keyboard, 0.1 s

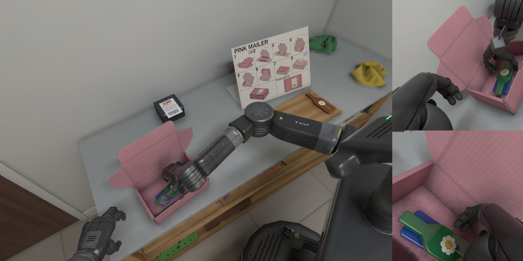R -143 771 344, 0 100 0, -71 0 70, 64, tips 15 7 124, 24 86 125, 6 86 125, -10 40 66, -21 39 59. L -265 621 146, -1 97 26, 4 26 -97, 50, tips 15 -15 124, 23 -79 125, 7 -79 125, -10 -40 66, -21 -39 59. Base. Camera 1561, -6 78 62, 100 8 0

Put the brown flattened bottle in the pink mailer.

R> d1 r22 w1 x1 L> x1
